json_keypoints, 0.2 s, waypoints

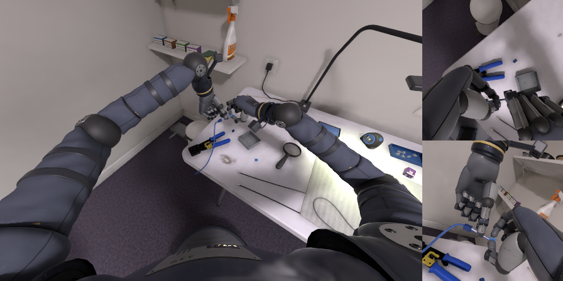R 552 -131 933, 37 33 -87, 76 42 49, 0, tips 18 35 106, 19 56 107, 7 45 64, -10 42 57, -21 41 52. L 542 -102 936, -38 -66 -65, -58 -38 72, 0, tips 16 -39 124, 17 -51 126, 7 -45 63, -10 -43 56, -22 -42 50. Base. Head -6 52. Camera 125 -8 1321, 62 -6 -78, -10 -100 0
{"right": {"points": [507.7, -170.8, 1036.8, 544.6, -134.8, 927.9, 559.9, -126.4, 937.8], "thumb": [17.9, 35.1, 106.5], "index": [19.0, 55.5, 107.2], "middle": [6.5, 44.9, 64.1], "ring": [-10.2, 42.1, 57.4], "little": [-21.4, 41.2, 52.4]}, "left": {"points": [587.6, -22.9, 1014.0, 536.2, -105.9, 943.4, 547.8, -98.3, 928.9], "thumb": [15.5, -39.1, 123.7], "index": [17.4, -51.4, 125.7], "middle": [6.6, -44.9, 62.8], "ring": [-10.0, -43.2, 55.6], "little": [-21.9, -42.1, 50.5]}, "base": [0.0, 0.0, 0.000], "head": [-0.099, 0.901]}

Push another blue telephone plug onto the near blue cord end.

{"right": {"points": [508.4, -169.9, 1035.6, 545.3, -134.0, 926.8, 560.6, -125.6, 936.6], "thumb": [18.4, 39.0, 104.5], "index": [19.6, 52.3, 105.5], "middle": [6.5, 44.9, 64.0], "ring": [-10.5, 41.5, 57.6], "little": [-20.9, 41.1, 52.5]}, "left": {"points": [587.4, -22.9, 1013.7, 536.1, -105.9, 943.1, 547.6, -98.3, 928.6], "thumb": [18.3, -48.7, 120.9], "index": [18.5, -42.1, 122.5], "middle": [6.6, -45.0, 62.7], "ring": [-10.3, -42.6, 55.8], "little": [-21.3, -41.7, 50.7]}, "base": [0.1, 0.0, 0.000]}
